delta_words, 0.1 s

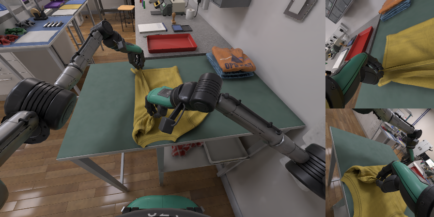R -25 361 268, -13 99 11, -76 -17 63, 0, tips 16 44 122, 21 59 125, 4 56 125, -12 52 122, -28 53 110. L -123 380 578, 4 100 3, -77 5 -64, 0, tips 17 -45 121, 22 -59 125, 4 -57 124, -12 -54 122, -27 -56 110. Base. Head 0 45. Camera 1315, 0 77 63, 100 0 0

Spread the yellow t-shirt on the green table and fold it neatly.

R right 5 down 3 away 3 tipaway 0t502514494i500487495m500495497r500500500 L right 5 down 1 tipaway 0t500488495i499512496m500503499r500500500l500500500 B500500500
